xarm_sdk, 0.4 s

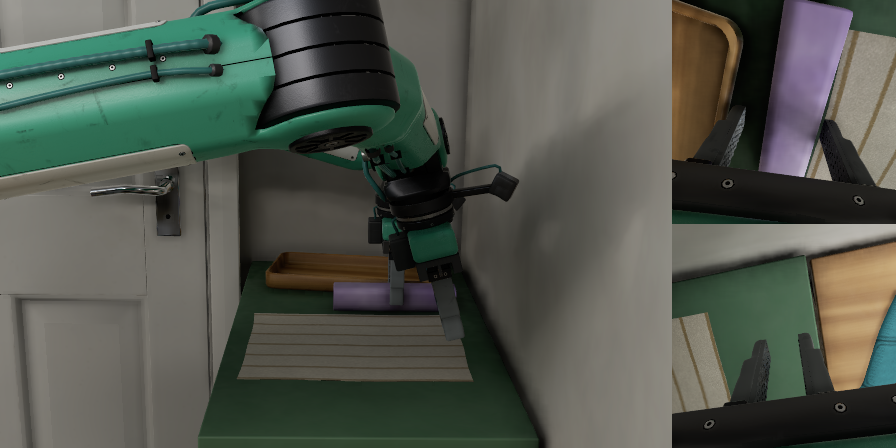R 709 -65 980, 25 -8 -97, -34 -94 0, 26. L 808 326 890, 0 0 -100, -35 -94 0, 68. Base. Camera 265 -937 1332, 32 92 -24, 94 -33 1
right.set_servo_cartesian([709.5, -64.7, 980.3, -179.7, -15.2, -19.9])
right.set_gripper_position(204)
left.set_servo_cartesian([808.5, 325.6, 889.6, -179.8, 0.0, -20.4])
left.set_gripper_position(526)
base.move(0.0, 0.0, 0.0)

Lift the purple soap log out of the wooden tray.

right.set_servo_cartesian([709.8, -64.8, 980.0, -179.7, -15.1, -19.9])
left.set_servo_cartesian([808.6, 325.7, 883.9, -179.3, 0.1, -20.4])
left.set_gripper_position(217)
base.move(-0.1, 0.1, 0.0)
